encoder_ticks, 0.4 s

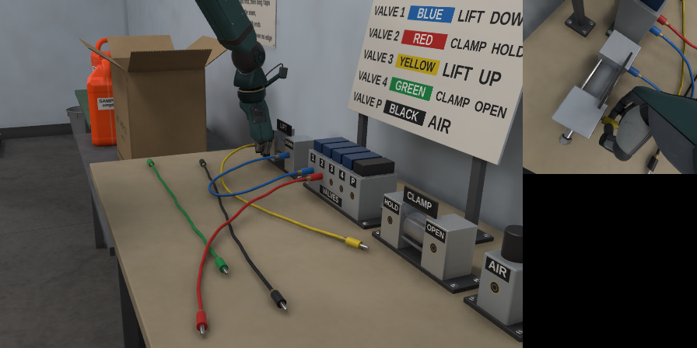R joints -25 95 48 30 124, 628 290 41, 18 64 -75, -5 -76 -65, 1, tips 17 35 105, 19 57 107, 6 45 63. Torso joints 935. Base. Camera 187 -928 406, 32 89 -32, 94 -34 1
1761,3131,2593,2386,3458,1,17,35,105,19,57,107,6,45,63,935,0,0,2048

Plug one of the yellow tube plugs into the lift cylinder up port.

1764,3151,2544,2414,3455,0,19,49,98,22,43,98,6,45,63,935,0,0,2048
